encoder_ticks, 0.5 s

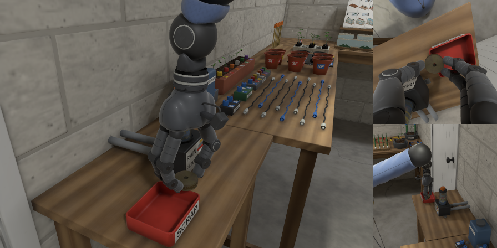R joints 119 7 -107 114 -64 19 118, 581 158 76, 1 4 -100, 17 98 4, 39, tips 0 -35 177, 15 28 178, -15 26 178. Torso joints 516. Camera 272 492 398, 61 -67 -42, -73 -68 2
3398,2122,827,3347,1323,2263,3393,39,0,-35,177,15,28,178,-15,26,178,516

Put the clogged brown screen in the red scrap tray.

3359,2060,823,3304,1330,2227,3444,24,0,-25,175,15,20,176,-15,20,176,516
